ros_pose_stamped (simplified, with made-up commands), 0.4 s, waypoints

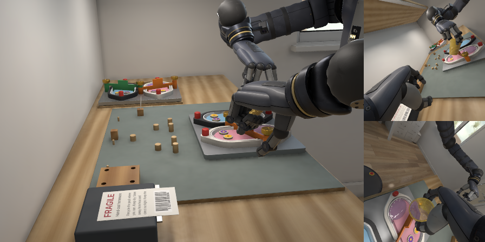R 430 88 132, 11 7 -99, -47 88 1, 53, tips 15 12 124, 24 81 125, 6 79 125, -10 43 56, -22 42 51. L 525 367 146, 19 -36 -91, -42 81 -41, 22, tips 15 -21 124, 15 -72 125, 6 -43 74, -10 -40 66, -22 -39 59. Base. Camera 683 868 360, -8 -94 -33, -99 10 -3
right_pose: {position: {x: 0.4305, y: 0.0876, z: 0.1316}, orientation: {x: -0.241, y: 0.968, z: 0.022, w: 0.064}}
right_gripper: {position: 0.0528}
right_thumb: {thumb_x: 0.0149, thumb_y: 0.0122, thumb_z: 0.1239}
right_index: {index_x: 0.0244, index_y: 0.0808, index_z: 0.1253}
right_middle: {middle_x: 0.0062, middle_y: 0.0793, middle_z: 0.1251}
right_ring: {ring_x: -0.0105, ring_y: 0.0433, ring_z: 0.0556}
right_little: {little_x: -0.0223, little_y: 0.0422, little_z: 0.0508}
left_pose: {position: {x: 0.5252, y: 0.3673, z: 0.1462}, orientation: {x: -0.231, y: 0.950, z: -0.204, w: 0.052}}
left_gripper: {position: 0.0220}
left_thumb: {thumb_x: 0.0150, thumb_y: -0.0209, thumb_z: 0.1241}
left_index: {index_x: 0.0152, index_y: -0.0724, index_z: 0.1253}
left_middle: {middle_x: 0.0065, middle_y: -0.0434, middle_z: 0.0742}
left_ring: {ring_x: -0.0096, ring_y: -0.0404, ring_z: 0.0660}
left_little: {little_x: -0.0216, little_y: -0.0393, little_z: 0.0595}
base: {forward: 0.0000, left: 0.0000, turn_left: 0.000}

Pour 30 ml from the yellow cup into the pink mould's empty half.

right_pose: {position: {x: 0.4342, y: 0.0888, z: 0.1401}, orientation: {x: -0.241, y: 0.969, z: -0.009, w: -0.051}}
right_gripper: {position: 0.0379}
right_thumb: {thumb_x: 0.0158, thumb_y: 0.0227, thumb_z: 0.1228}
right_index: {index_x: 0.0239, index_y: 0.0754, index_z: 0.1250}
right_middle: {middle_x: 0.0062, middle_y: 0.0745, middle_z: 0.1245}
right_ring: {ring_x: -0.0102, ring_y: 0.0427, ring_z: 0.0557}
right_little: {little_x: -0.0219, little_y: 0.0423, little_z: 0.0509}
left_pose: {position: {x: 0.5248, y: 0.3669, z: 0.1467}, orientation: {x: -0.230, y: 0.950, z: -0.204, w: 0.052}}
left_gripper: {position: 0.0219}
left_thumb: {thumb_x: 0.0151, thumb_y: -0.0203, thumb_z: 0.1243}
left_index: {index_x: 0.0159, index_y: -0.0726, index_z: 0.1255}
left_middle: {middle_x: 0.0064, middle_y: -0.0435, middle_z: 0.0744}
left_ring: {ring_x: -0.0097, ring_y: -0.0403, ring_z: 0.0656}
left_little: {little_x: -0.0214, little_y: -0.0393, little_z: 0.0595}
